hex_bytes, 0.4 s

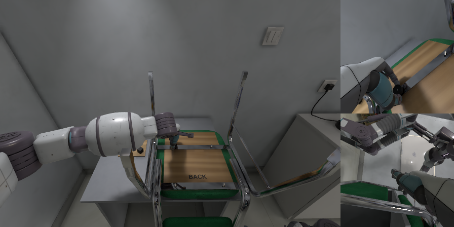R 319 705 214, -69 37 62, -72 -33 -61, 0, tips 83 118 98, 33 101 130, 7 105 137. L 18 565 515, 0 100 0, -14 0 -99, 11, tips 17 -37 152, 26 -81 154, 9 -55 87. Base. Head 0 35. Camera 1401, 0 58 81, 100 0 0

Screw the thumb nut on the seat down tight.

800800800800800800FFF800800800800800800800800800800800800800800800FFF7CC7BF80783C8287FD800800800800800800800800
